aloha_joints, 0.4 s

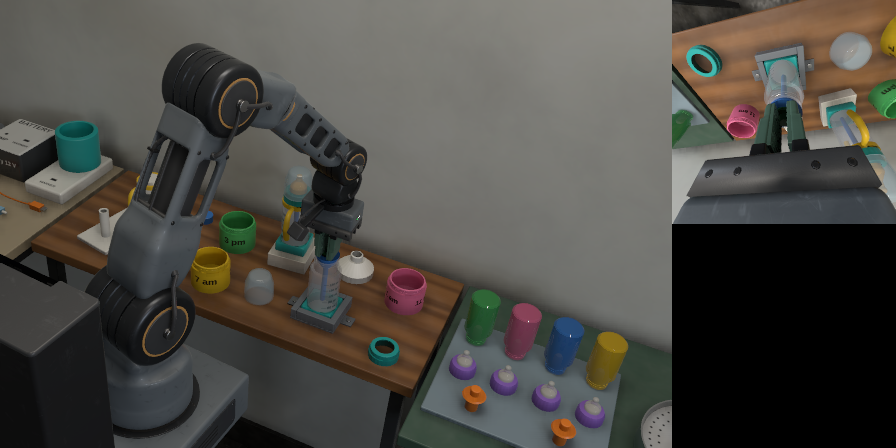R joints 13 18 115 2 46 -18, 458 -84 156, 2 2 -100, -7 100 2, 11. Torso joints 496. Base. Camera -538 -544 980, 75 34 -58, 47 -88 9
[0.220, 0.317, 2.000, 0.033, 0.808, -0.316, 0.12, 0.496, 0.000, 0.000, 0.000]

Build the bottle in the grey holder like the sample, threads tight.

[0.217, 0.327, 2.004, 0.034, 0.794, -0.314, 0.08, 0.496, 0.000, 0.000, 0.000]
